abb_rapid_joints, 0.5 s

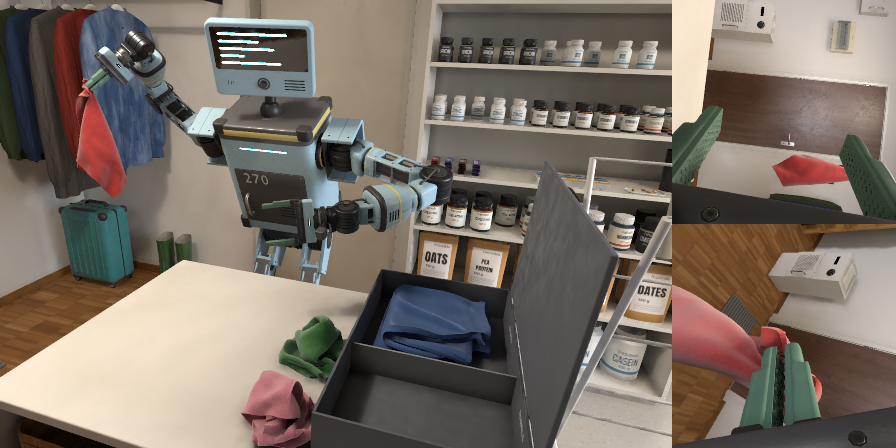R joints 73 118 3 117 -87 99 -50, 287 -541 1366, 59 -50 -63, 61 -24 76, 4. L joints 86 75 -80 122 -3 17 -22, 470 174 1056, 42 -90 -10, -10 -15 98, 90. Torso joints 444. Base. Camera 1453 667 1467, -90 -28 -35, -31 95 4
T_ROB_R: MoveAbsJ [72.6,118.4,2.7,117.3,-87.3,98.7,-49.8], vmax, fine, tool0;
T_ROB_R: g_MoveTo 4.0;
T_ROB_L: MoveAbsJ [85.8,75.0,-79.7,122.2,-2.9,17.3,-22.0], vmax, fine, tool0;
T_ROB_L: g_MoveTo 90.0;
Set_torso [443.9];
Set_base [0.0,0.0,0.0];

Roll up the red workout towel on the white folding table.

T_ROB_R: MoveAbsJ [86.3,111.7,-11.6,130.1,-92.2,94.9,-30.1], vmax, fine, tool0;
T_ROB_R: g_MoveTo 0.0;
Set_base [0.0,-0.1,0.0];
